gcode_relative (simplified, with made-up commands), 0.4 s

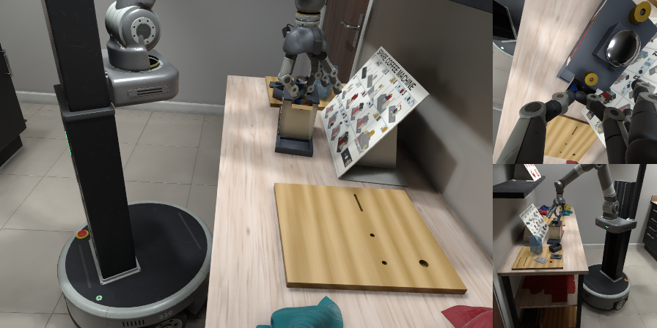R 419 -310 986, 6 -1 -100, 99 -13 6, 0, tips 0 -11 175, 30 106 171, 0 10 177, -30 107 170. Base. Camera -188 -994 1329, 46 69 -55, 86 -51 8

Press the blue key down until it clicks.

G91 G1 X-0.2 Y-0.2 Z-11.6
M100 (thumb) 0.0 2.8 -0.3
M100 (index) 0.0 6.4 -4.2
M100 (middle) 0.0 -3.8 -1.1
M100 (ring) 0.0 8.4 -4.8
